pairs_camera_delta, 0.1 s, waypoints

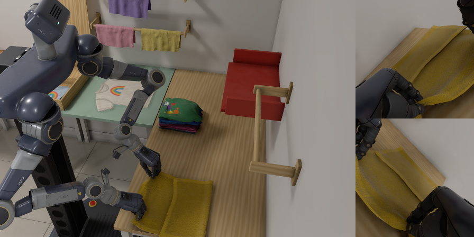R -159 371 1320, 16 75 65, 98 -18 -4, 0, tips 15 37 125, 20 50 125, 5 51 125, -13 47 122, -27 49 109. L -112 250 1464, 14 80 58, -88 -17 44, 0, tips 17 -38 125, 23 -53 126, 5 -52 126, -13 -47 122, -27 -48 109. Base. Camera 1982, 0 -77 -64

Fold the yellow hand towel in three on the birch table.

R: position x=+24 y=-30 z=-32 rotation rx=-0.3 ry=-1.5 rz=+1.5 thumb thumb_x=+5 thumb_y=+36 thumb_z=-18 index index_x=-1 index_y=-20 index_z=-9 middle middle_x=+0 middle_y=-10 middle_z=-5 ring ring_x=+0 ring_y=+0 ring_z=+0 little little_x=+0 little_y=+0 little_z=+0 | L: position x=+25 y=-31 z=-33 rotation rx=+0.9 ry=-1.2 rz=+1.4 thumb thumb_x=+3 thumb_y=-37 thumb_z=-19 index index_x=-4 index_y=+21 index_z=-10 middle middle_x=+0 middle_y=+10 middle_z=-5 ring ring_x=+0 ring_y=-1 ring_z=+0 little little_x=+0 little_y=-1 little_z=+0 | base forward=+1 left=+0 turn_left=+0.0
